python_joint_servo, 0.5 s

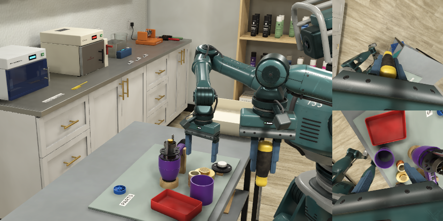R joints 115 56 -117 130 -84 76 33, 346 -207 1000, 1 0 -100, 59 -81 0, 88. L joints 141 52 -119 95 -60 101 100, 428 298 1215, 0 1 -100, 88 -47 0, 29. Torso joints 430. Base. Camera 890 998 1622, -31 -89 -33, -95 32 2
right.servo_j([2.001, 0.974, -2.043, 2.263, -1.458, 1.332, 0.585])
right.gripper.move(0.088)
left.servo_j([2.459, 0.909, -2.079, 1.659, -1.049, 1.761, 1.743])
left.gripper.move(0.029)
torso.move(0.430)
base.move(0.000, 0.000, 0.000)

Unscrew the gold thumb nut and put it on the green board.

right.servo_j([2.087, 1.054, -2.024, 2.181, -1.365, 1.436, 1.190])
right.gripper.move(0.073)
left.gripper.move(0.001)
